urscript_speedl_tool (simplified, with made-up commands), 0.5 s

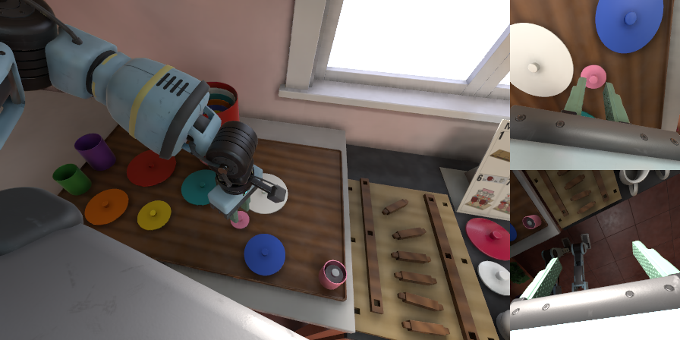R 355 226 -19, 0 100 0, 92 0 -40, 110. L -36 482 256, 0 100 0, -62 0 -78, 28. Base. Head 24 52. Camera 542, 0 79 62, 100 0 0

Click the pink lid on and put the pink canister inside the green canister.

right: speedl(in_tool([0.000, 0.000, 0.000, 0.00, 0.00, 0.00]), a=5)
right: rq_move(0)
left: speedl(in_tool([-0.003, -0.003, 0.024, 0.00, 0.00, 0.00]), a=5)
left: rq_move(190)
set_base([0.000, 0.000, 0.000])
set_head([0.00, 0.00])
